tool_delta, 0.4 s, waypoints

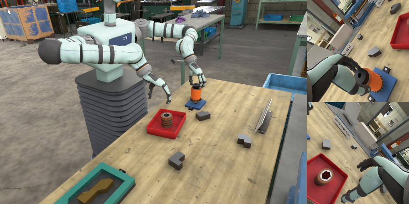R -3 423 791, -1 100 0, 88 1 -48, 74, tips 13 -4 105, 18 83 106, 3 82 106. L 188 479 1021, -1 100 1, -63 -1 78, 46, tips 13 -10 105, 18 -68 105, 3 -68 105. Base. Camera 594, -3 48 87, 100 6 0

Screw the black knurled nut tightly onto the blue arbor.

R500500500500501500499t500500500i500500500m500500500 L501498500501501400501t500500500m500500501 B500500500
